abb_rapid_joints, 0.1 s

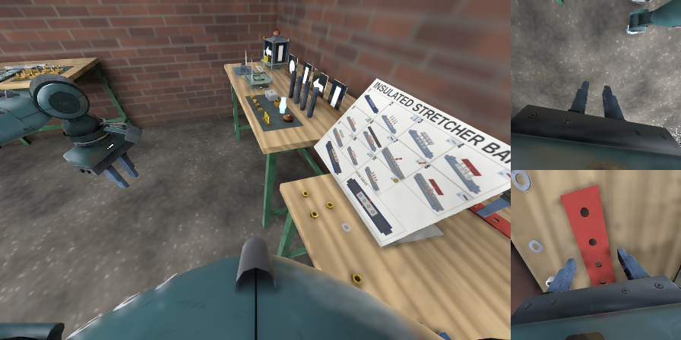R joints 68 81 -76 55 -88 82 -46, 373 -682 31, 1 0 -100, -33 94 0, 76. L joints 82 71 -75 114 91 -98 -59, 400 330 127, 0 0 -100, -98 21 0, 26. Torso joints 377. Base. Head 0 46. Camera 110 0 456, 70 0 -72, 0 -100 0
T_ROB_R: MoveAbsJ [67.9,81.0,-75.6,55.2,-88.3,81.7,-45.8], vmax, fine, tool0;
T_ROB_R: g_MoveTo 76.2;
T_ROB_L: MoveAbsJ [82.3,71.3,-74.7,114.3,90.8,-98.2,-59.3], vmax, fine, tool0;
T_ROB_L: g_MoveTo 26.2;
Set_torso [376.5];
Set_base [0.0,0.0,0.0];
Set_head [0.1,45.9];

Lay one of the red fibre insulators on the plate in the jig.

T_ROB_R: MoveAbsJ [65.9,80.4,-76.3,54.6,-87.6,79.2,-46.0], vmax, fine, tool0;
Set_base [-0.2,0.1,0.0];
